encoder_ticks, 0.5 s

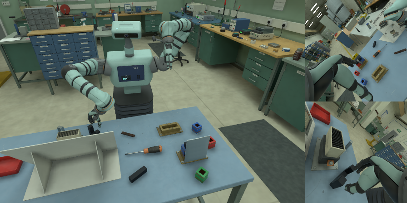R joints 109 48 -101 80 -124 142 -56, 505 -222 120, 0 0 -100, -65 -76 0, 44, tips 13 11 105, 18 67 105, 3 68 105. L joints 30 144 22 122 153 -77 71, 347 210 381, 0 0 -100, -100 0 0, 81, tips 13 10 103, 18 -89 104, 3 -90 105. Torso joints 220. Base. Camera 1324 -6 778, -83 11 -55, 14 99 -1
3290,2589,893,2958,632,3663,1410,44,13,11,105,18,67,105,3,68,105,2384,3691,2303,3432,3787,1167,2853,81,13,10,103,18,-89,104,3,-90,105,220,0,0,2048

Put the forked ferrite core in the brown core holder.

3249,2575,913,2903,639,3671,1462,44,13,11,105,18,67,105,3,68,106,2384,3691,2303,3432,3786,1168,2853,81,13,10,103,18,-89,104,3,-90,105,221,0,0,2048
